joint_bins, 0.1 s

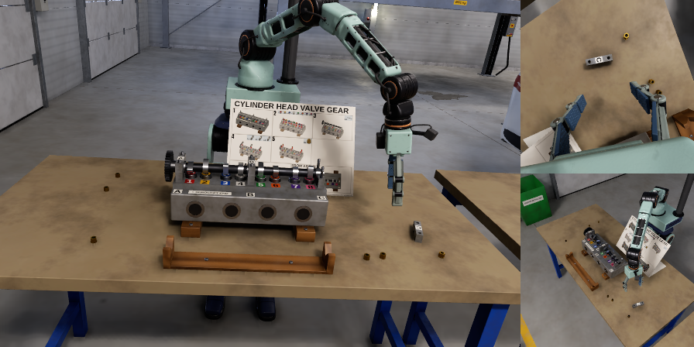R joints -27 61 8 62 -1 51 133, 592 373 926, 3 15 -99, 98 -22 0, 98. Torso joints 446. Base. Camera 1583 -66 1387, -92 7 -39, 4 100 7

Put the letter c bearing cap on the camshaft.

123 140 127 112 129 131 133 182 128 128 128 128
